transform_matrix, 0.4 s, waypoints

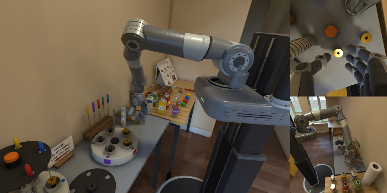R 444 -295 55, 0 0 -100, -78 -62 0, 42, tips 0 -34 176, 30 32 178, 0 32 178, -30 31 178. Base. Camera 369 643 677, 3 -90 -44, -100 -6 5
matrix: 0.624 -0.781 0.003 0.444 -0.781 -0.624 0.001 -0.295 0.001 -0.003 -1.000 0.055; gripper: 0.042; thumb: 0.000 -0.034 0.176; index: 0.030 0.032 0.178; middle: 0.000 0.032 0.178; ring: -0.030 0.031 0.178
base: 0.000 0.000 0.000

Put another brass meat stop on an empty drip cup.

matrix: 0.624 -0.781 0.003 0.444 -0.781 -0.624 0.000 -0.297 0.002 -0.003 -1.000 0.025
